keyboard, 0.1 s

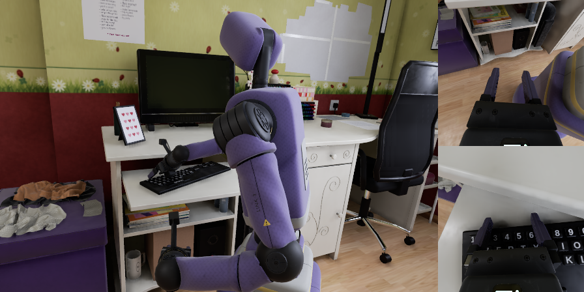R -222 425 1064, -56 65 51, 67 0 74, 68. L -82 468 639, -4 37 93, 100 6 2, 40. Camera 1062, 1 27 96, 100 -6 0

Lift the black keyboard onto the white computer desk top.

R> d11 s12 q2 L> a20 f1 w8 k4 q3 j5
